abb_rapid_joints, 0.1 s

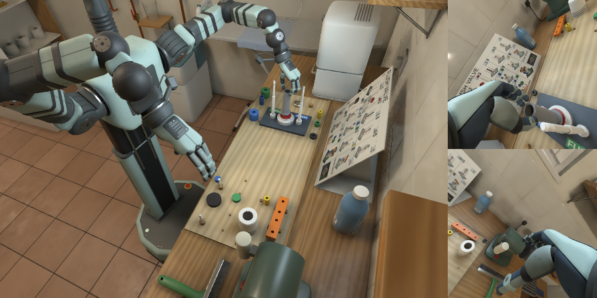R joints 153 28 54 89 67 -23 -31, 537 -187 418, 0 0 -100, 100 0 0, 81, tips 13 -10 103, 18 89 104, 3 90 105, -11 90 102. L joints 145 84 43 106 60 -4 -82, 467 408 182, -1 0 -100, -96 27 1, 31, tips 12 -16 104, 20 -59 106, 5 -59 105, -8 -36 47. Torso joints 828. Base. Camera 852 -433 883, -45 49 -75, 80 59 -9
T_ROB_R: MoveAbsJ [152.6,27.8,54.0,88.9,66.9,-22.8,-31.4], vmax, fine, tool0;
T_ROB_R: g_MoveTo 80.6;
T_ROB_R: Set_thumb [12.5,-10.3,103.3];
T_ROB_R: Set_index [17.8,89.0,104.3];
T_ROB_R: Set_middle [3.3,89.6,105.3];
T_ROB_R: Set_ring [-10.6,89.9,102.2];
T_ROB_L: MoveAbsJ [145.1,83.6,42.9,106.1,59.6,-3.8,-82.4], vmax, fine, tool0;
T_ROB_L: g_MoveTo 30.7;
T_ROB_L: Set_thumb [12.2,-16.0,104.3];
T_ROB_L: Set_index [20.4,-59.2,105.7];
T_ROB_L: Set_middle [4.7,-59.3,105.3];
T_ROB_L: Set_ring [-8.4,-36.0,46.9];
Set_torso [828.1];
Set_base [0.0,0.0,0.0];

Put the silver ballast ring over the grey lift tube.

T_ROB_R: MoveAbsJ [152.6,27.8,54.0,89.0,66.9,-22.8,-31.3], vmax, fine, tool0;
T_ROB_L: MoveAbsJ [149.1,84.2,45.2,106.2,64.9,-5.2,-79.5], vmax, fine, tool0;
T_ROB_L: g_MoveTo 41.5;
T_ROB_L: Set_thumb [12.2,-12.2,104.3];
T_ROB_L: Set_index [20.4,-65.6,105.7];
T_ROB_L: Set_middle [4.7,-66.2,105.3];
T_ROB_L: Set_ring [-8.4,-35.0,50.8];
Set_base [-0.1,-0.1,0.0];
